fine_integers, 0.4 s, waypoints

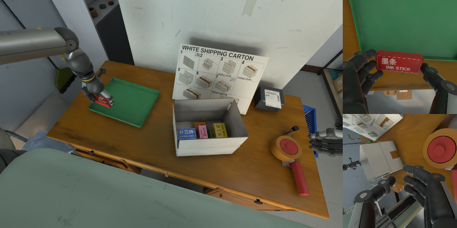R 459 -420 204, 16 75 -64, -13 -63 -77, 15, tips 0 -18 145, 23 15 146, 0 15 147, -23 15 146. L 471 466 118, 1 1 -100, -13 -99 -1, 85, tips 0 49 145, 23 -53 146, 0 -53 147, -23 -41 146. Base. Head 15 57. Camera 121 19 701, 52 14 -84, 26 -96 0
45897,-42027,20361,-22536,2324,-1131,1486,0,-1755,14537,2303,1467,14644,0,1501,14666,-2303,1465,14634,47146,46648,11768,-31286,2063,-103,8483,0,4941,14516,2303,-5271,14650,0,-5312,14650,-2303,-4117,14629,0,0,0,2680,9986

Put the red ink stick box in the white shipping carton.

45892,-42051,20339,-22534,2325,-1135,1481,0,-1712,14523,2303,1500,14655,0,1535,14677,-2303,1498,14646,48277,37941,21961,-30947,5477,7,6984,0,3469,14431,2303,-4178,14667,0,-4213,14661,-2303,-4081,14626,8,-1,2,2658,9975
